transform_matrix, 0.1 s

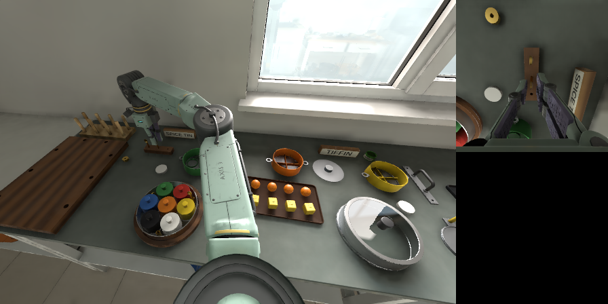R 750 408 73, 0 0 -100, 100 1 0, 17. Base. Camera 237 12 552, 70 10 -70, 14 -99 0
matrix: -0.009 1.000 0.001 0.750 1.000 0.009 -0.001 0.408 -0.001 0.001 -1.000 0.073; gripper: 0.017
base: 0.000 0.000 0.000

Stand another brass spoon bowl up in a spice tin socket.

matrix: -0.009 1.000 0.001 0.749 1.000 0.009 0.000 0.408 0.000 0.001 -1.000 0.069
